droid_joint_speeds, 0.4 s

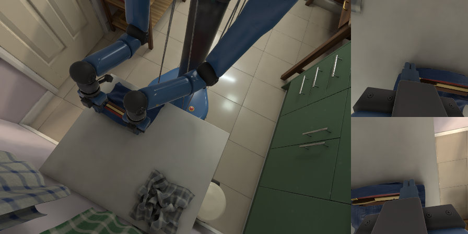R joints 1 7 108 0 -102 -1, 514 -224 826, 23 0 -97, 0 -100 0, 2. L joints -32 18 92 -7 -99 30, 521 -26 823, 23 0 -97, 0 -100 0, 2. Torso joints 635. Base. Camera 605 140 1521, -30 -6 -95, -45 89 8

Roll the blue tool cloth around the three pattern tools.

[0.01, -0.26, 0.26, 0.01, 0.11, -0.01, 1.00, -0.10, -0.21, 0.27, -0.08, 0.04, 0.08, 1.00, 0.000, 0.000, 0.000, 0.000]
